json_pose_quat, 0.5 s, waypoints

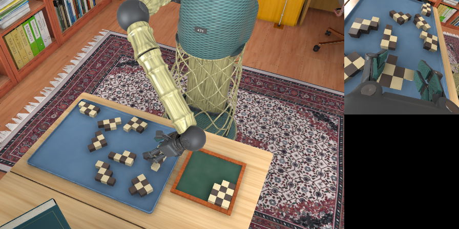R 802 25 74, -8 -67 -73, -99 12 1, 76. Camera 1443 337 1057, -63 -24 -74, -37 93 2
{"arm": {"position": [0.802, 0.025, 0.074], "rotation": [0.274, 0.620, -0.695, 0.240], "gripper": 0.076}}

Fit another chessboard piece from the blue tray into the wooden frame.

{"arm": {"position": [0.809, 0.050, 0.090], "rotation": [0.232, 0.724, -0.586, 0.280], "gripper": 0.066}}
